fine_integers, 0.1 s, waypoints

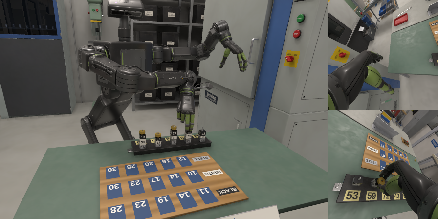R 502 -1 100, 1 0 -100, 64 -77 0, 21, tips 15 28 124, 23 64 125, 6 63 125, -10 43 56, -22 42 51. L 502 330 336, 0 0 -100, -100 0 0, 96, tips 15 12 123, 21 -106 124, 4 -106 125, -13 -107 122, -28 -104 102. Base. Camera 994 -674 480, -65 68 -34, 71 70 3
50205,-63,10025,-29529,-10689,-162,2068,1467,2776,12424,2342,6365,12470,568,6324,12515,-980,4346,5557,-2205,4172,5104,50168,33028,33569,22159,-22225,52,9600,1507,1199,12309,2108,-10565,12424,400,-10620,12530,-1252,-10689,12154,-2812,-10437,10222,0,0,0

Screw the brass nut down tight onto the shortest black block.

50291,-157,10010,-27477,-15245,-128,3513,1575,2032,12432,2338,7107,12476,569,7205,12507,-979,4196,5858,-2155,4022,5304,50151,32995,33566,22212,-22215,-11,9600,1507,1198,12309,2108,-10565,12424,400,-10619,12530,-1252,-10689,12154,-2813,-10437,10222,-22,-2,-8
